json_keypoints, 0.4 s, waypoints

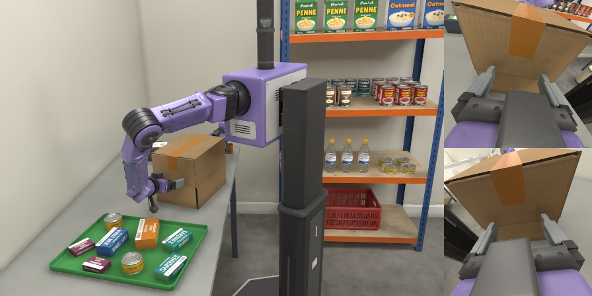R 425 -98 132, -21 94 -26, 98 22 0, 94. L 351 243 131, 20 -94 -26, -98 -21 0, 94. Base. Camera -673 1216 777, 57 -74 -35, -80 -60 -4
{"right": {"points": [450.4, -211.7, 162.2, 369.6, -110.8, 131.4, 480.9, -86.1, 131.7]}, "left": {"points": [327.1, 356.0, 162.0, 295.5, 230.8, 130.8, 407.0, 254.6, 130.8]}, "base": [0.0, 0.0, 0.000]}

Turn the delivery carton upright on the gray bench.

{"right": {"points": [445.0, -191.8, 162.3, 364.5, -90.9, 130.9, 475.8, -66.3, 131.2]}, "left": {"points": [330.4, 336.0, 162.5, 298.9, 210.8, 131.1, 410.4, 234.6, 131.1]}}
